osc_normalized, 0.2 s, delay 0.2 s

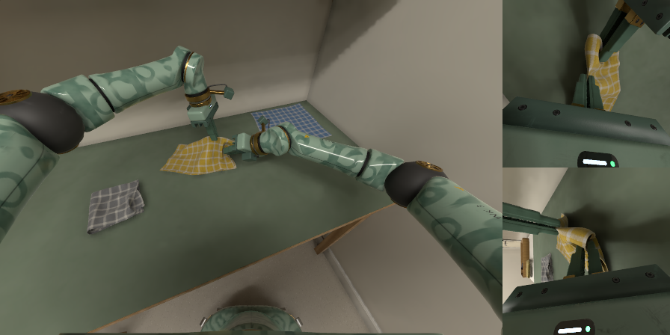R 609 79 844, 33 77 -54, 37 -64 -68, 8. L 639 125 887, -4 -15 -99, -99 16 1, 2. Base. Head 0 50. Camera 194 0 1254, 64 0 -77, 0 -100 0

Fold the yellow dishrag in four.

[0.000, 0.000, 0.000, 0.000, 0.000, 0.000, 0.94, 0.000, 0.000, 0.000, 0.000, 0.000, 0.000, 1.00, 0.000, 0.000, 0.000, 0.000, 0.000]
